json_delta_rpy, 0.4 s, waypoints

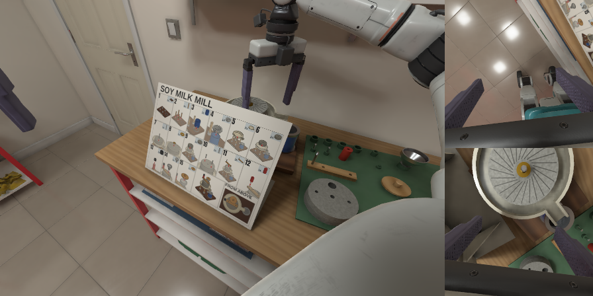R 486 -394 229, 0 0 -100, -20 -98 0, 128. L 416 146 373, 0 0 -100, 0 -100 0, 128. Base. Head -30 43. Camera 142 -41 491, 63 -37 -68, -50 -87 0

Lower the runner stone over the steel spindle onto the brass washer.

{"right": {"position": {"x": -0.7, "y": -0.5, "z": 0.4}, "rotation": {"roll": 0.0, "pitch": 0.1, "yaw": 0.0}}, "left": {"position": {"x": 0.1, "y": -1.1, "z": -0.1}}, "base": {"forward": 0.0, "left": 0.0, "turn_left": -5.3}}
